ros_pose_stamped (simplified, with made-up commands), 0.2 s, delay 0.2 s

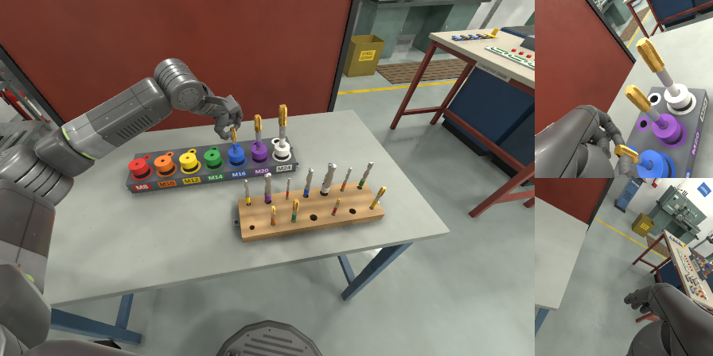R 326 -509 353, 0 0 -100, 100 0 0, 96, tips 15 -12 123, 21 106 124, 4 106 125, -13 107 122, -28 104 102. L 566 206 143, 5 -1 -100, -95 30 -5, 2, tips 19 -35 105, 18 -61 107, 6 -45 63, -10 -43 56, -22 -42 51. Base. Head 11 46. Camera 89 13 527, 65 13 -75, 18 -98 -1
right_pose: {position: {x: 0.3262, y: -0.5086, z: 0.3534}, orientation: {x: 0.707, y: 0.707, z: 0.002, w: 0.000}}
right_gripper: {position: 0.0960}
right_thumb: {thumb_x: 0.0149, thumb_y: -0.0120, thumb_z: 0.1231}
right_index: {index_x: 0.0211, index_y: 0.1056, index_z: 0.1242}
right_middle: {middle_x: 0.0039, middle_y: 0.1063, middle_z: 0.1253}
right_ring: {ring_x: -0.0125, ring_y: 0.1067, ring_z: 0.1216}
right_little: {little_x: -0.0282, little_y: 0.1044, little_z: 0.1022}
left_pose: {position: {x: 0.5660, y: 0.2062, z: 0.1430}, orientation: {x: -0.592, y: 0.806, z: -0.020, w: 0.015}}
left_gripper: {position: 0.0022}
left_thumb: {thumb_x: 0.0185, thumb_y: -0.0354, thumb_z: 0.1053}
left_index: {index_x: 0.0181, index_y: -0.0606, index_z: 0.1072}
left_middle: {middle_x: 0.0064, middle_y: -0.0446, middle_z: 0.0628}
left_ring: {ring_x: -0.0101, ring_y: -0.0426, ring_z: 0.0557}
left_little: {little_x: -0.0222, little_y: -0.0421, little_z: 0.0508}
base: {forward: 0.0000, left: 0.0000, turn_left: 0.000}
head: {pan: 0.183, tilt: 0.806}

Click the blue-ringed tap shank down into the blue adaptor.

right_pose: {position: {x: 0.3281, y: -0.5083, z: 0.3536}, orientation: {x: 0.707, y: 0.707, z: 0.001, w: 0.000}}
left_pose: {position: {x: 0.5678, y: 0.2066, z: 0.1493}, orientation: {x: -0.592, y: 0.805, z: -0.017, w: 0.014}}
left_gripper: {position: 0.0000}
left_thumb: {thumb_x: 0.0219, thumb_y: -0.0622, thumb_z: 0.0855}
left_index: {index_x: 0.0251, index_y: -0.0306, index_z: 0.0857}
left_middle: {middle_x: 0.0064, middle_y: -0.0447, middle_z: 0.0627}
left_ring: {ring_x: -0.0106, ring_y: -0.0421, ring_z: 0.0564}
left_little: {little_x: -0.0216, little_y: -0.0417, little_z: 0.0510}
base: {forward: 0.0001, left: 0.0000, turn_left: 0.000}
